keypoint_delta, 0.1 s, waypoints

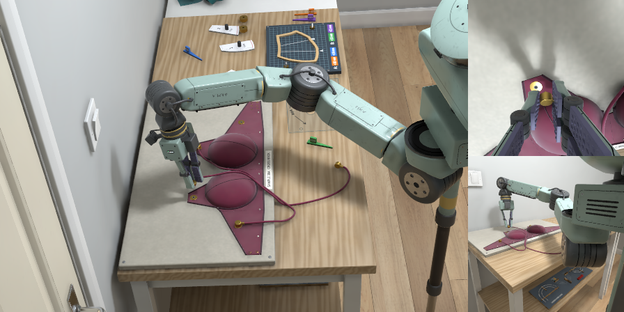R -209 1299 1437, 16 99 -6, 37 0 93, 15. Base. Camera 1366, -5 65 76, 100 8 0

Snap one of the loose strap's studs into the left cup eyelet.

R497502486517498507504498502 B500500500
